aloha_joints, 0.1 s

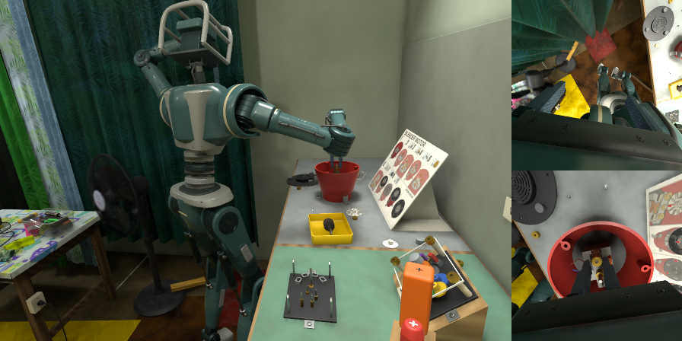R joints 52 54 -52 99 -110 98 2, 462 -306 142, 1 0 -100, 57 -82 0, 21. L joints 6 131 41 114 -31 104 -133, 246 251 523, 0 0 -100, 0 -100 0, 110. Torso joints 470. Base. Camera -627 -983 541, 64 70 -30, 72 -69 -8
[0.104, 2.292, 0.716, 1.997, -0.537, 1.820, -2.327, 1.00, 0.904, 0.939, -0.915, 1.733, -1.928, 1.708, 0.040, 0.19, 0.470, 0.000, 0.000, 0.000]

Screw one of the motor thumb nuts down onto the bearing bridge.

[0.106, 2.293, 0.717, 1.998, -0.535, 1.820, -2.325, 1.00, 0.914, 0.925, -0.918, 1.715, -1.930, 1.711, 0.033, 0.19, 0.470, 0.000, 0.000, 0.000]
